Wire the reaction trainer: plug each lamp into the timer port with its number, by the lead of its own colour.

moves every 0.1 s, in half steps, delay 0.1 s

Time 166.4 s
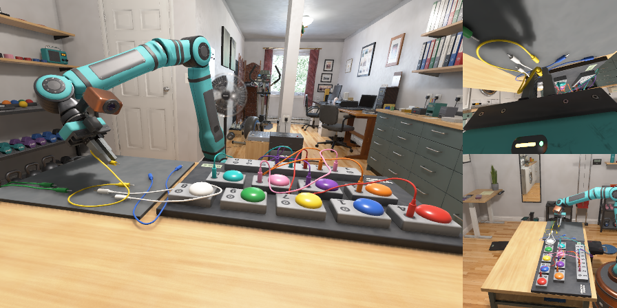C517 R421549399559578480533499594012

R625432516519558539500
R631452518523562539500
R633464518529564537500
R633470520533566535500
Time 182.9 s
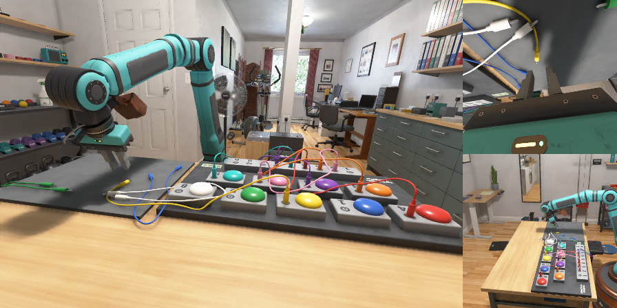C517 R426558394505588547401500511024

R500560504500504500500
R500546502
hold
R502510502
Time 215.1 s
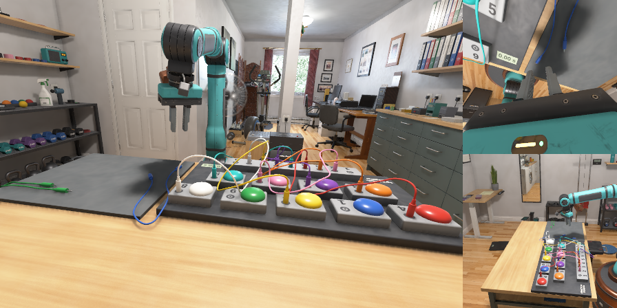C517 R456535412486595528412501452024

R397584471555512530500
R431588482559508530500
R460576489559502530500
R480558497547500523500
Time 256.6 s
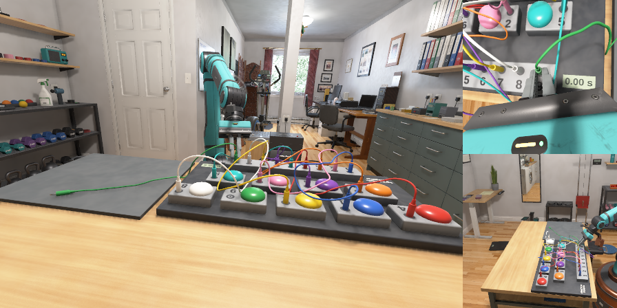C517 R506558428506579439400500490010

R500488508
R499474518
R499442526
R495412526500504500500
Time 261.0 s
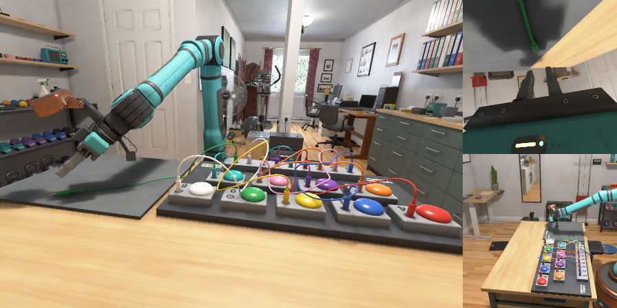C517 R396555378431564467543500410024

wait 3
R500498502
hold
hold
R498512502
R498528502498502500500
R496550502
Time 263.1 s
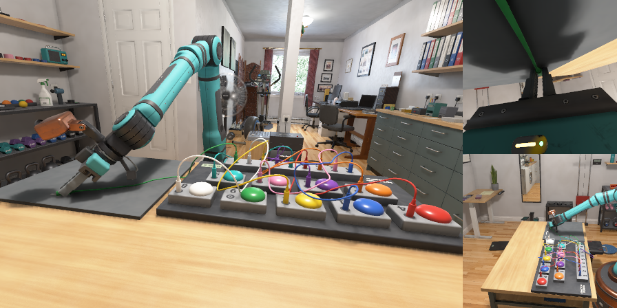C517 R395568378431564468542500409010

hold
R504486502
R510470502
R518438503502498496500
R528410505506496490500
R544382507511494478500
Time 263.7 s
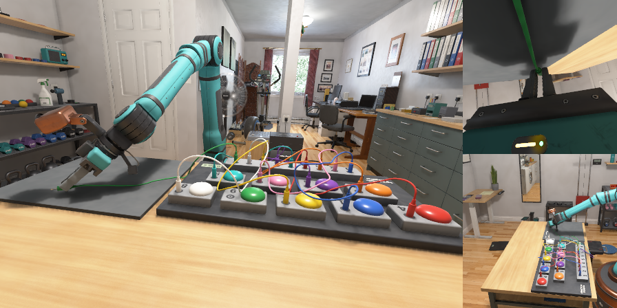C517 R398561378432566468543500410010

R562368508517490465500
R590372511523486455500
R616388512528482447500
R641418516534480441500
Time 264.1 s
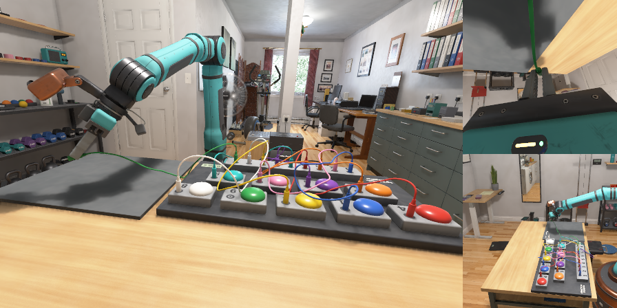C517 R411540380451583473549500413010

R657442515538478437500
R665462517544478435500
R669468517548476432500
R669474515550478434500
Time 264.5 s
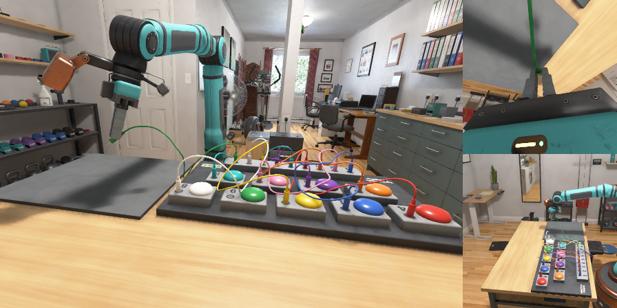C517 R437532382486599490560500420010

R668474511552478436500
R668476503552478440500
R666478489552478442500
R657486461550482448500
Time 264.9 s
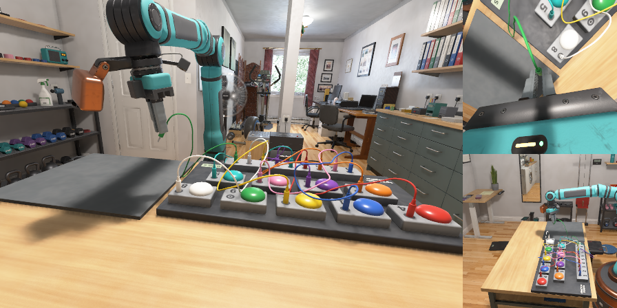C517 R466527383520596519570500429010

R644500436547484457500
R620538422541486465500
R594578423535488471500
R562604442523494481500
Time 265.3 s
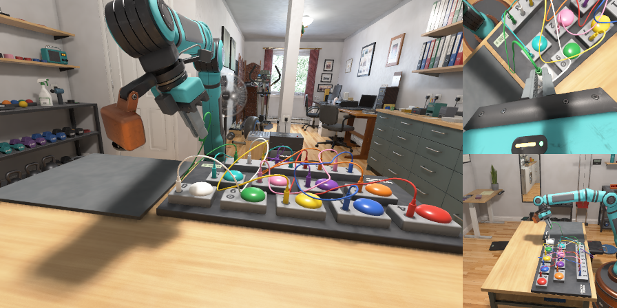C517 R488531371538582544577499436010

R537610463
R517588483
R508562494
R502534498
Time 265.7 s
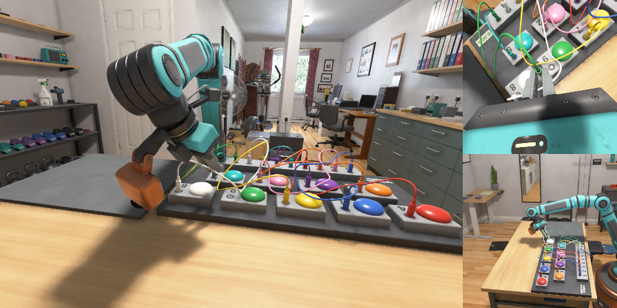C517 R493548366541577549577500436010

hold
hold
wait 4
R496496502
hold
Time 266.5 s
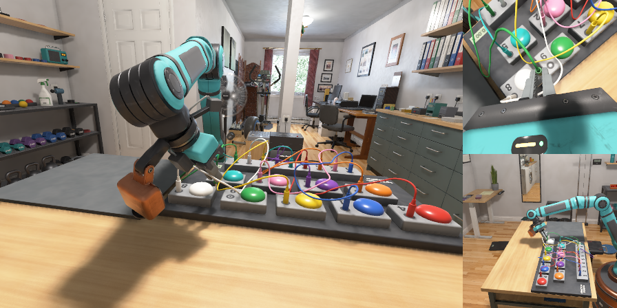C517 R493550366540577549577500436010

hold
hold
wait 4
R512500504502500498500
R526504503
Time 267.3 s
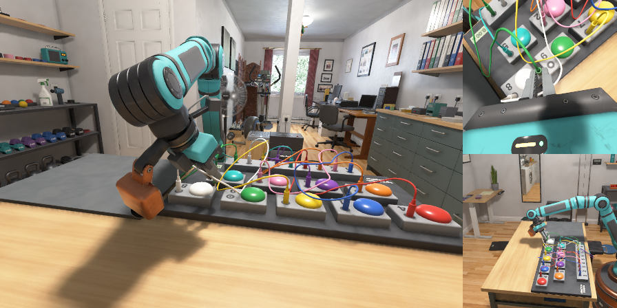C517 R493550366540577549577500436010

R542508503504500496500
R546510503504500496500
R538512503
R522516501
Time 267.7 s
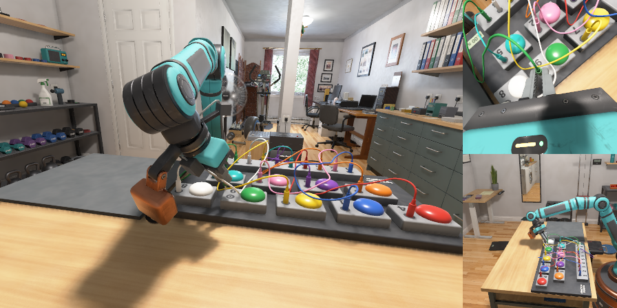C517 R500552366542575551577500436010

R508516502
R502514502
R500512502
R500512502
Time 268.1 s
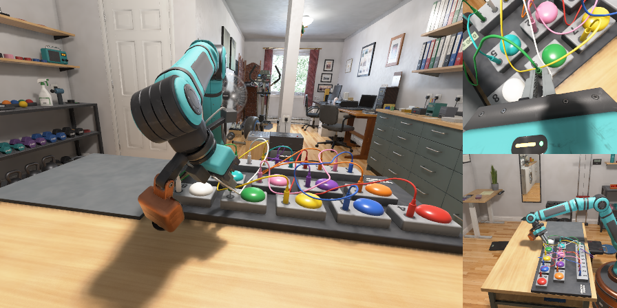C517 R501555366542575551577500436010

hold
hold
hold
R498506502
R500514502
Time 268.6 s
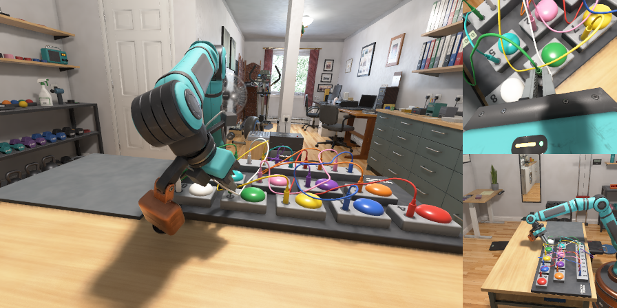C517 R501556366542575551577500436010

R500520504
R500522504
R500522504
R500524504
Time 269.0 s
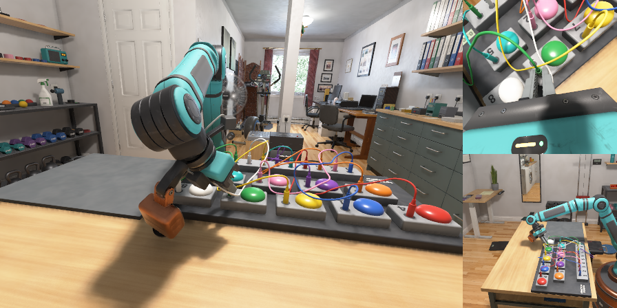C517 R501558366543575551577499436010

R502520504
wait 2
R500506504
R500496502
R500494502
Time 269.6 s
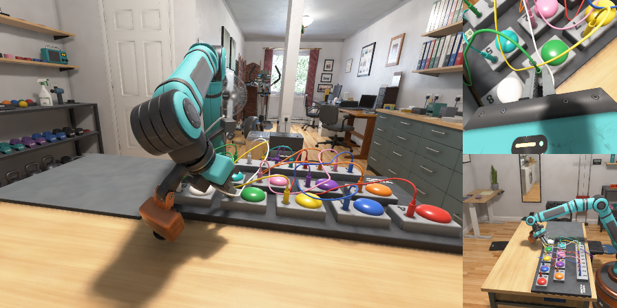C517 R501558366543574551577500436010

hold
hold
R498496502498500500514
hold
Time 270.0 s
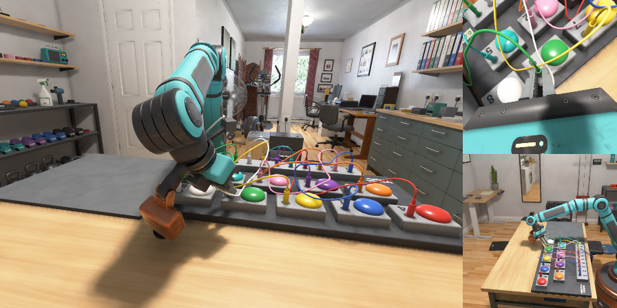C517 R501558366542575551577500436024

R494488496
R488474488
R483442483
R481410481498500502507
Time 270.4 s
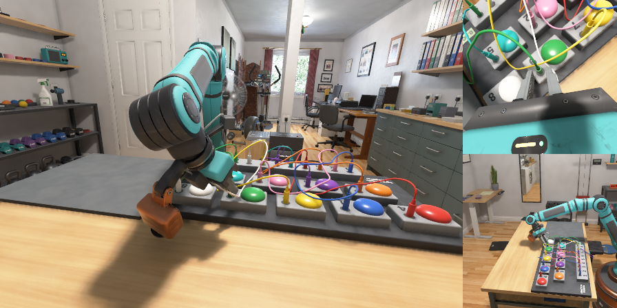C517 R500555364542575551577500436024

R496376494488500508500
R516360512477500519528
R549368535463500531500
R574392552453500537516
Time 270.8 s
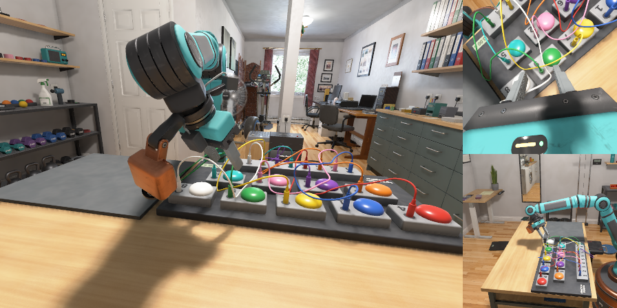C517 R501534364535584542577500436059

R588426561455500537500
R584454559463500529500
R563484546477500519500
R541504529
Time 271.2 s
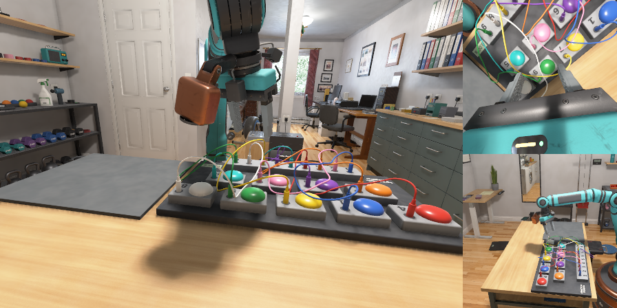C517 R515524373518596521577500436068

R518510515
R508506508
hold
hold
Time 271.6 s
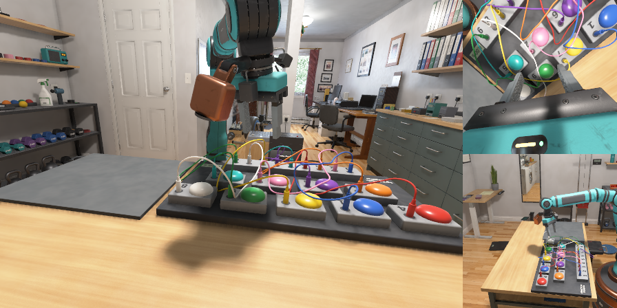C517 R518526375516597520577500436068

hold
hold
hold
hold
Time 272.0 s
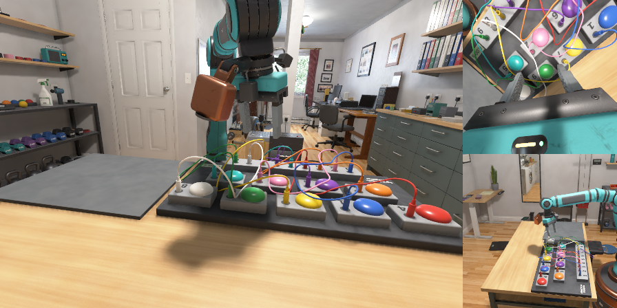C517 R518526375517597520577500436068

hold
hold
hold
hold
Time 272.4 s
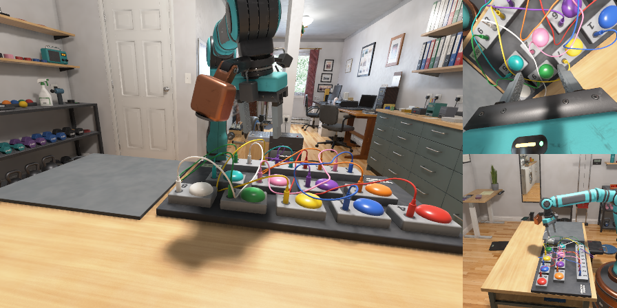C517 R518526375517597520577500436068

done
